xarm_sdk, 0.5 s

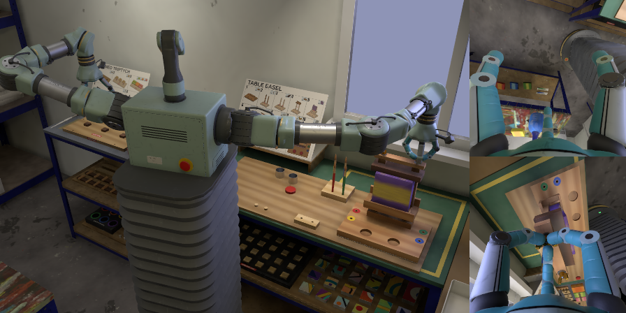R 325 -737 318, 0 0 -100, -45 90 0, 10, tips 0 -13 131, 10 2 132, -13 8 132. L 243 459 441, 0 0 -100, 48 -88 0, 142, tips 0 82 147, 71 -41 147, -71 -41 147. Base. Camera -1136 -600 1131, 81 29 -50, 32 -95 -3
right.set_servo_cartesian([325.1, -736.9, 318.5, -179.9, -0.2, -153.6])
right.set_gripper_position(58)
right.move_thumb(0.0, -13.3, 131.4)
right.move_index(9.6, 2.3, 132.1)
right.move_middle(-13.1, 8.0, 132.2)
left.set_servo_cartesian([242.8, 458.9, 441.1, 179.9, 0.1, 28.5])
left.set_gripper_position(850)
left.move_thumb(0.0, 82.0, 146.6)
left.move_index(71.1, -41.0, 146.5)
left.move_middle(-71.1, -41.0, 146.6)
base.move(0.0, 0.0, 0.0)

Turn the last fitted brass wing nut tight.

right.set_servo_cartesian([324.5, -734.9, 318.2, -179.8, 0.2, -226.8])
right.set_gripper_position(0)
right.move_thumb(0.0, -12.3, 130.9)
right.move_index(4.5, 2.5, 129.2)
right.move_middle(-8.1, 4.1, 129.3)
left.set_servo_cartesian([243.0, 459.1, 441.0, 179.8, 0.1, 28.5])
